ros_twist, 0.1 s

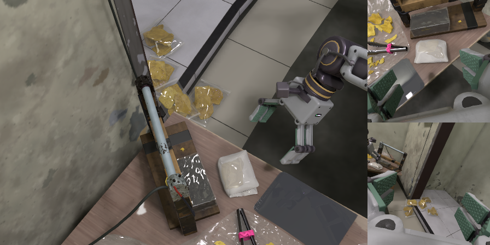R 433 -61 265, 55 83 -7, 83 -54 12, 112. L 343 594 97, 29 59 -76, 90 -44 0, 110. Camera 65 1116 1091, 39 -38 -84, -80 -59 -11

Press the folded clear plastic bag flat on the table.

right_twist: {linear: {x: 0.000, y: 0.000, z: 0.000}, angular: {x: 0.00, y: 0.00, z: 0.00}}
right_gripper: {position: 0.112}
left_twist: {linear: {x: -0.048, y: -0.079, z: 0.013}, angular: {x: 0.21, y: -0.09, z: 0.00}}
left_gripper: {position: 0.110}
